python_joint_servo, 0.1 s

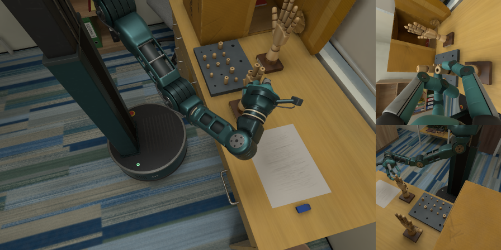R joints 64 57 52 114 -105 124, 475 -314 989, 52 76 -39, -35 -22 -91, 28, tips 0 30 106, 15 9 154, -17 10 154. Torso joints 488. Base. Camera 163 -687 1512, 8 48 -87, 97 -23 -3
arm.servo_j([1.112, 0.987, 0.910, 1.988, -1.834, 2.168])
arm.gripper.move(0.028)
arm.move_thumb(0.000, 0.030, 0.106)
arm.move_index(0.015, 0.009, 0.154)
arm.move_middle(-0.017, 0.010, 0.154)
torso.move(0.488)
base.move(0.000, 0.000, 0.000)

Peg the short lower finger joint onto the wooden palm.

arm.servo_j([1.111, 0.981, 0.905, 1.984, -1.838, 2.156])
arm.gripper.move(0.026)
arm.move_thumb(0.000, 0.029, 0.106)
arm.move_index(0.014, 0.009, 0.154)
arm.move_middle(-0.015, 0.008, 0.153)
